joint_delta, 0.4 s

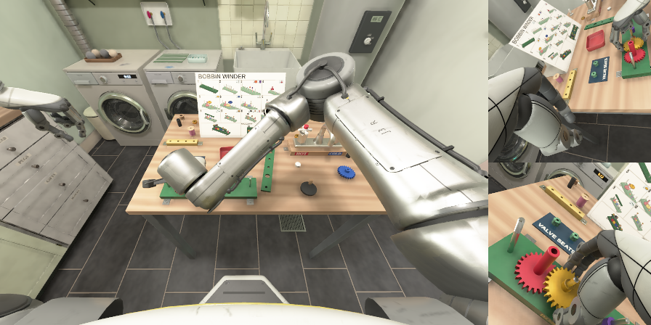R joints 99 14 -98 122 49 -85 130, 456 169 38, 0 3 -100, 99 13 0, 55, tips 13 15 134, 26 87 135, 7 86 135, -11 46 60. L joints 20 101 -9 102 127 -68 -42, 518 509 202, 0 -1 -100, -58 82 -1, 5, tips 16 -36 134, 17 -66 135, 7 -47 80, -11 -44 71. Torso joints 634. Base. Head 0 48. Camera 133 4 510, 67 0 -75, 0 -100 0

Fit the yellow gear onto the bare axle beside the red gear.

R500499499498499501498501t500499500i500501500m500501500r500499501 L500499500499500499500501t500500500i501500500m500500500r500500500 B500500500 E500500
